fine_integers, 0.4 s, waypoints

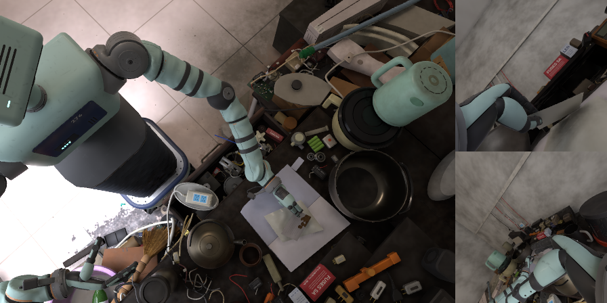R 425 -106 393, -16 98 -9, 97 14 -21, 81, tips 13 -10 103, 18 89 104, 3 90 105. L 707 311 68, 84 2 -54, -54 -2 -84, 0, tips 12 -29 104, 15 -40 104, 5 -37 57. Camera 543 139 1135, -15 14 -98, 70 72 0
42506,-10622,39325,-12602,-11962,-8959,8060,1260,-1033,10330,1783,8897,10428,339,8961,10529,70659,31051,6822,-16395,15888,-8716,0,1241,-2886,10424,1502,-4015,10438,527,-3667,5747

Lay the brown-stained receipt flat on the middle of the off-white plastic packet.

42538,-10654,39313,-12593,-11959,-8960,8060,1258,-1031,10331,1784,8896,10429,337,8961,10529,69941,31713,5029,-16413,15888,-8695,0,1292,-3175,10344,1570,-3493,10220,525,-3667,5738
